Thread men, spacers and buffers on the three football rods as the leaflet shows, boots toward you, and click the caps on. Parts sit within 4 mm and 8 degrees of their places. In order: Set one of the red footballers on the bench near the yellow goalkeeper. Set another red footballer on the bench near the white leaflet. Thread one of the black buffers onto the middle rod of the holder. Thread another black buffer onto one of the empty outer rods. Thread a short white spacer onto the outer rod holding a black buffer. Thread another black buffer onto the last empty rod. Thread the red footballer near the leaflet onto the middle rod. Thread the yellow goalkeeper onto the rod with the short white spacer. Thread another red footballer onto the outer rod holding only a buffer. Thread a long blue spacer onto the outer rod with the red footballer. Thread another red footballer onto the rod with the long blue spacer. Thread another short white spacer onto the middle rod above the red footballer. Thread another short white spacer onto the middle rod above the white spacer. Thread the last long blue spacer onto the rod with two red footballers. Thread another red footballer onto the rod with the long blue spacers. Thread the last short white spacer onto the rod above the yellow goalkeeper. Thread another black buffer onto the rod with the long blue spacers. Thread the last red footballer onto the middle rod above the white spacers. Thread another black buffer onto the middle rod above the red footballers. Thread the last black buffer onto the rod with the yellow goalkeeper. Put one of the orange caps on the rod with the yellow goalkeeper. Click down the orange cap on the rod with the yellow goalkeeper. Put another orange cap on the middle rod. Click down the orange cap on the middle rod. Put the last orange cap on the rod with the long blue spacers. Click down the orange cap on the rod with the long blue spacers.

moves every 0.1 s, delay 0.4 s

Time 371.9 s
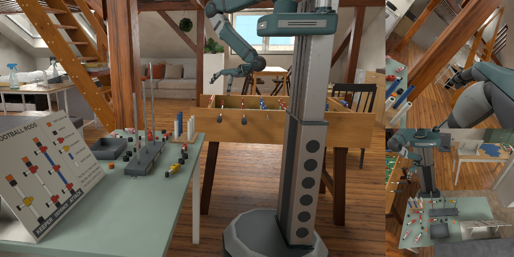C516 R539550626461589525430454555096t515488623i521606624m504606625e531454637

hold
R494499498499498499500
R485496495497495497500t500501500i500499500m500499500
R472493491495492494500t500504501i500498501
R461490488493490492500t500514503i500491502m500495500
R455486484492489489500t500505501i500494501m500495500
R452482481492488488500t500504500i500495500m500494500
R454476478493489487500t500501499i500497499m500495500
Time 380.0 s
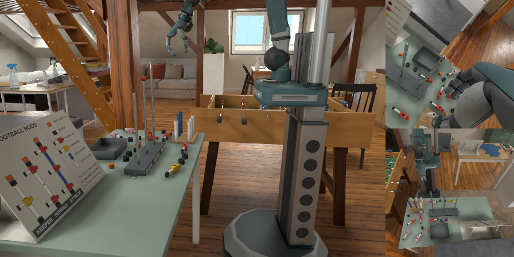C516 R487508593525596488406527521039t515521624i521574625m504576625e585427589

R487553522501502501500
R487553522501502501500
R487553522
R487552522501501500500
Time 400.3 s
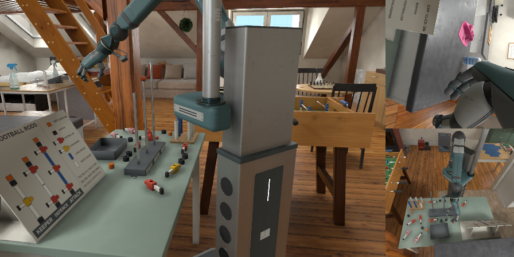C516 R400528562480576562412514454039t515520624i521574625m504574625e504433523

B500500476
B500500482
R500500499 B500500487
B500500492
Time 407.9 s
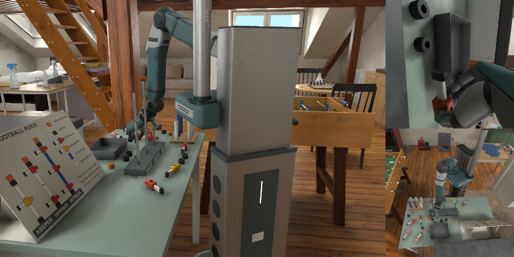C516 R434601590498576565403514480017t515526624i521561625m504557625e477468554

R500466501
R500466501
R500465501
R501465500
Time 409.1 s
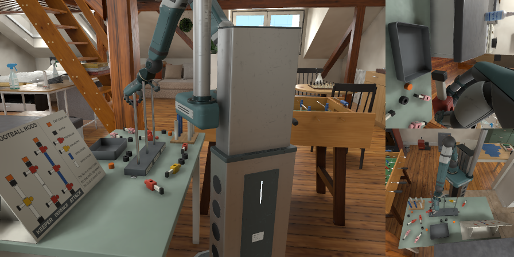C516 R434558590498576565403514480017t515526624i521561625m504557625e502438537

R501466500
R500465500
R500466500
R498471497
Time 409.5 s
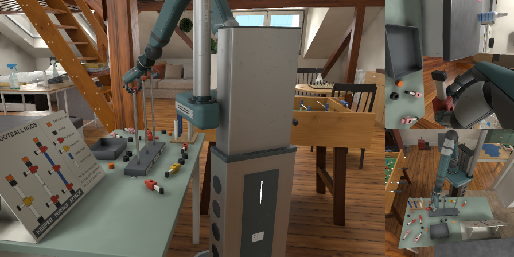C516 R434543590498576565403514480017t515526624i521561625m504557625e512432531

R495478491500498500500
R488487479500495500500
R483496469500492500500
R478503460500490500500
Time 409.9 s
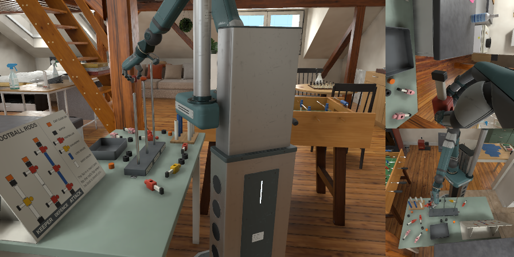C516 R434530589498576565403514480017t515526624i521561625m504557625e520429525

R475508454500489500500t500513497i500493498m501496498
R475512454500489500500
R477513457500489500500
R481512464500491500500
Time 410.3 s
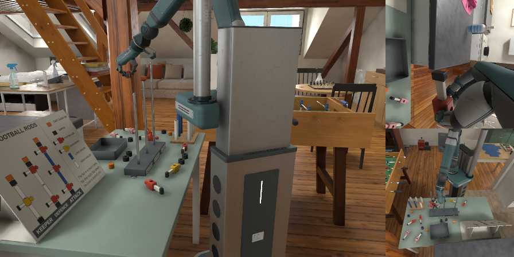C516 R427527578491576565406514470017t515526624i521561625m504557625e520428522

R486509473500494501500
R492505484499497501500
hold
hold
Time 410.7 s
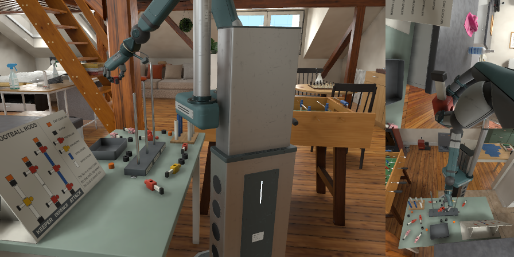C516 R417532561482576563411515456018t515527624i521561625m504558625e515430521

hold
R500500499500499500500
R500500499 B494500499
B485500499
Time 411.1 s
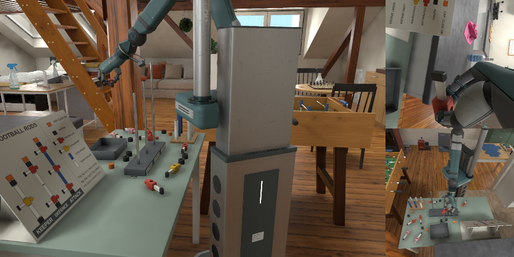C516 R415533557479576562412514454018t515527624i521561625m504558625e513430521

R501499498500500500500 B473500500
B462500500
Rt502512497m500495498 B452500500
B445500500
B439500500
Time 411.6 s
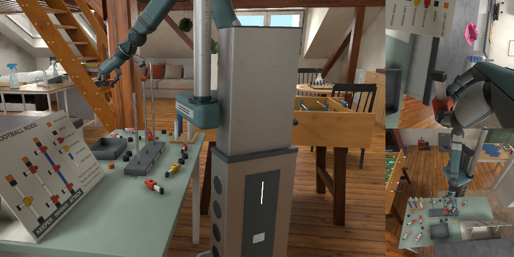C516 R416533554479576562412514454018t515527624i521561625m504558625e515430515

B434500500
B431500500
B431500500
B432500500
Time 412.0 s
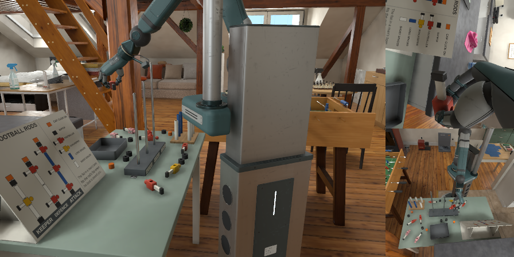C516 R423533534479576562412514454018t515527624i521561625m504558625e523430494

B436500500
B441500500
B448500500
B456500500
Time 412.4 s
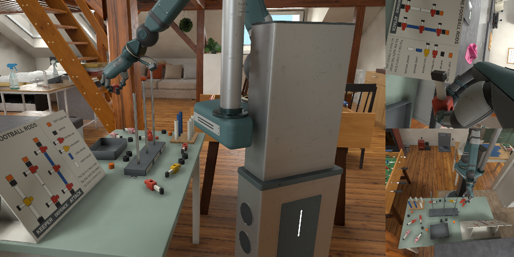C516 R434533504479576562412514454018t515527624i521561625m504558625e533430467

B465500500
B476500500
B488500500
hold
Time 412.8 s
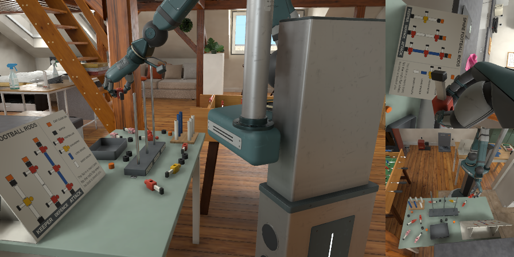C516 R442533485479576562412514454018t515527624i521561625m504558625e541430446

hold
hold
hold
R498511501
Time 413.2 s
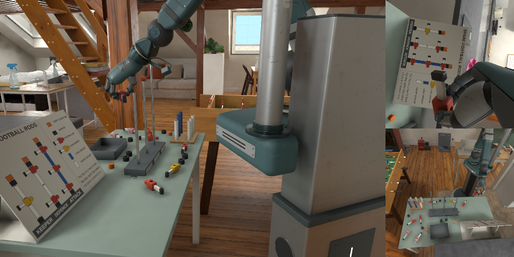C516 R445533476479576562412514454018t515527624i521561625m504558625e543430440

R496525503
R493539504
R491548503
R490553504
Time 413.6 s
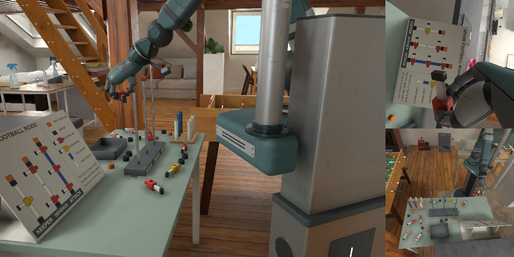C516 R444533477479576562412514454018t515527624i521561625m504558625e542430441

R489556504
R489556504
R490556504500500500500
R490556504
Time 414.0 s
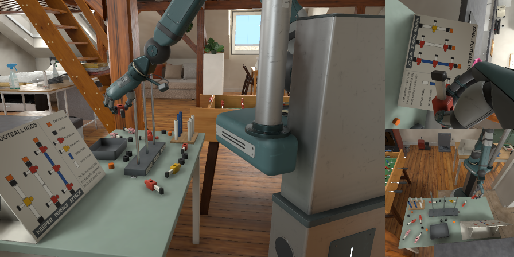C516 R441551479480576562412514454018t515527624i521561625m504558625e527438446

R490556503t503513497
R490556503500500501500
R491555503
R493552502
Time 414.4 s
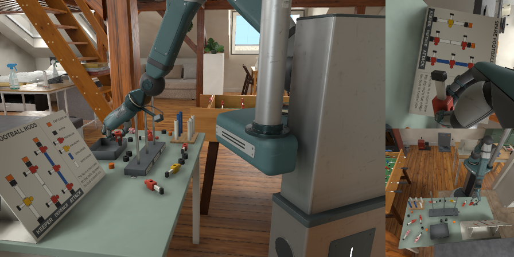C516 R437574481480576562412515454018t515527624i521561625m504558625e509453452

R494547501
R497537500
R499527500
R500519499
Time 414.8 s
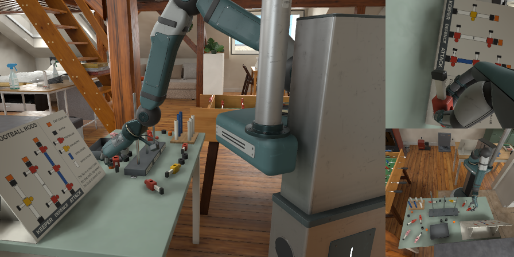C516 R433598483480576562412514455017t516527624i521561625m504558625e496471456

R500515499t500513497
R500509499
Rt500509498i499494499m500497499
Rt501503499i500498499m500499499
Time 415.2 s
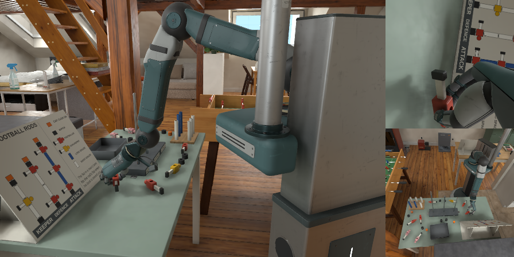C516 R432613483480576562412514455017t516527624i521561625m504558625e491483458

Rt501499500i500501500m500501500
Rt501497500i500503500m500503500
Rt500495500i500505500m500505500
Rt500490500i500513500m500516500
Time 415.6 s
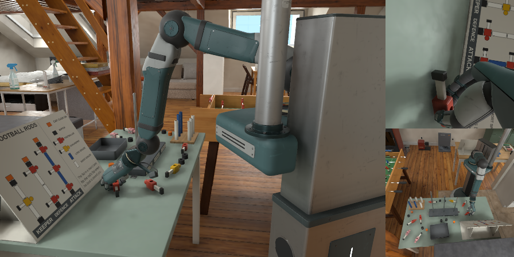C516 R432616483480576562412514455018t516527624i521561626m504558625e491485458

Rt499494500i500510500m500514500
Rt499498500m500510500
hold
hold
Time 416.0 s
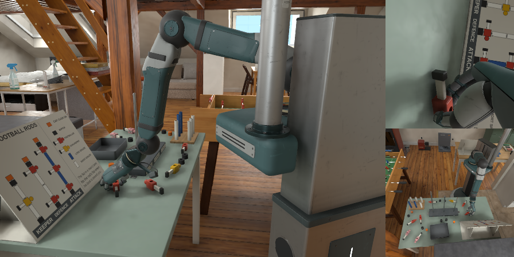C516 R432616483480576562412514455026t516523624i521565625m504562625e491485458

hold
Rt500501500
hold
hold
R500490500
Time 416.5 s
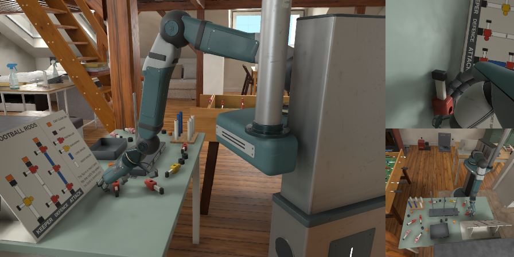C516 R432616483480576562412514455040t515519624i521574625m504574625e491485458

R501478500499501500500
R502470500498502499500
R506467499497503498500t500501500i500499500
R513463496496504498500m500499500
R522459493495505498500
R528457491495505497500
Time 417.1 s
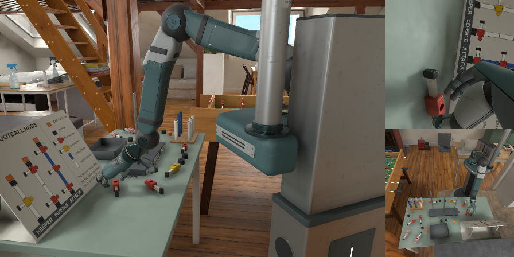C516 R432608483481577561411514456039t515520624i521574625m504574625e493478457

R531459491495505497500
R531463491495505497500
R530467491495505497500
R525474493496504498500
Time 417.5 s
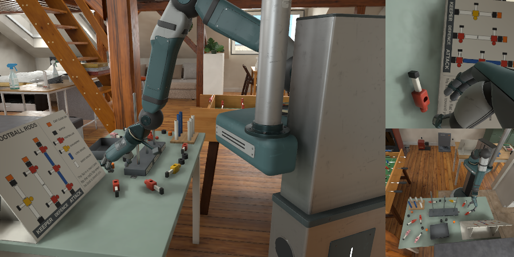C516 R440592479487581557409513460038t516520624i521573625m504573625e502461454

R519481495497503498500
R510490498
hold
hold
